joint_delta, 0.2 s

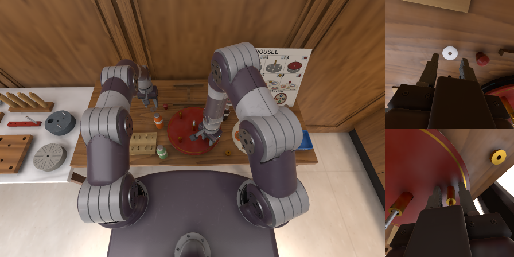R joints -21 44 23 110 5 3 60, 360 -74 62, 0 1 -100, -70 -71 -1, 36. L joints 4 66 20 50 0 43 -4, 576 223 48, -1 0 -100, -1 -100 0, 44. Torso joints 786. Base. Head 0 62. Camera 8 1 843, 47 0 -88, 0 -100 0

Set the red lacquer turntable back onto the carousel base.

R501500495509486493513500 L500497501502500499500500 B500500500
